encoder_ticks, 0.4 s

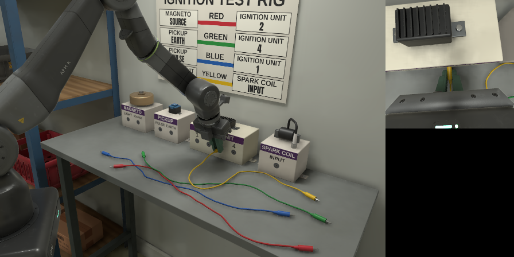R joints -26 53 77 10 27 -19, 659 238 49, 33 25 -91, 60 -80 0, 10. Torso joints 469. Camera 311 -666 496, 26 89 -37, 96 -27 2
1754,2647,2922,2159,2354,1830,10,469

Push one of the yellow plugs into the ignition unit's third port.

1753,2644,2926,2157,2353,1832,24,469
